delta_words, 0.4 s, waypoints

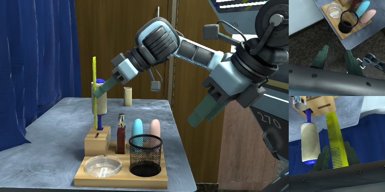R -118 158 699, -76 64 4, -5 0 -100, 36. L 113 149 463, -43 80 41, 70 0 72, 42. Base. Camera 373, 1 24 97, 100 -3 0

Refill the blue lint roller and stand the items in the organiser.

R left 1 down 22 away 15 tipaway 0 close 2 L right 0 B500500500
